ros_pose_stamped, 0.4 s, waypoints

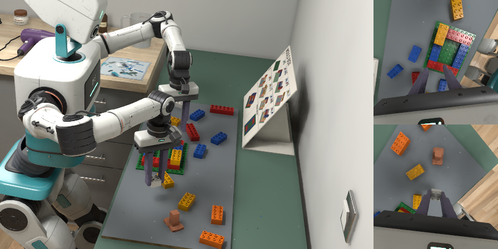R 389 -229 86, 0 -1 -100, -85 -52 1, 30. L 419 75 90, 1 0 -100, -89 -45 -1, 48. Base. Camera 517 -1508 1024, -3 87 -50, 99 9 9
right_pose: {position: {x: 0.3895, y: -0.2295, z: 0.0858}, orientation: {x: 0.873, y: -0.487, z: 0.001, w: 0.005}}
right_gripper: {position: 0.0303}
left_pose: {position: {x: 0.4190, y: 0.0752, z: 0.0902}, orientation: {x: -0.852, y: 0.523, z: -0.004, w: 0.001}}
left_gripper: {position: 0.0483}
base: {forward: 0.0000, left: 0.0000, turn_left: 0.000}

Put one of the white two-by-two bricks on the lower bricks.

right_pose: {position: {x: 0.4163, y: -0.0934, z: 0.0964}, orientation: {x: 0.787, y: -0.617, z: 0.001, w: -0.001}}
right_gripper: {position: 0.0203}
left_pose: {position: {x: 0.4013, y: 0.1809, z: 0.0843}, orientation: {x: -0.948, y: 0.319, z: -0.001, w: 0.000}}
base: {forward: 0.0001, left: 0.0001, turn_left: 0.000}
